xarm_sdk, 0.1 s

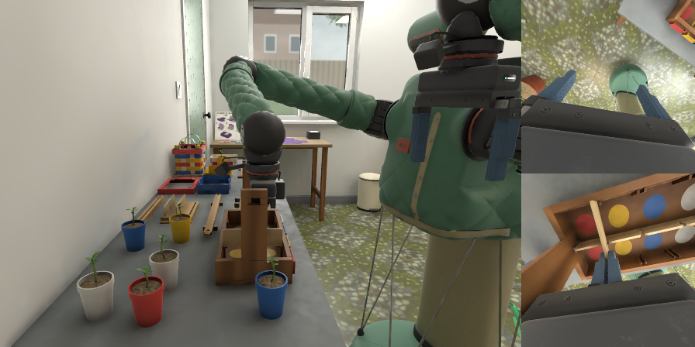R 663 140 77, 0 0 -100, -26 -97 0, 3. L 472 399 270, 0 0 -100, 0 -100 0, 110. Base. Camera 850 718 351, -29 -93 -23, -95 30 1
right.set_servo_cartesian([662.6, 139.9, 77.4, 180.0, -0.1, -15.0])
right.set_gripper_position(21)
left.set_servo_cartesian([472.2, 398.5, 269.5, -180.0, 0.1, 0.1])
left.set_gripper_position(850)
base.move(0.0, 0.0, 0.0)

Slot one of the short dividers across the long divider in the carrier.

right.set_servo_cartesian([663.0, 139.4, 71.9, 180.0, -0.1, -15.0])
right.set_gripper_position(0)
left.set_servo_cartesian([472.1, 398.5, 269.6, -179.9, 0.1, 0.1])
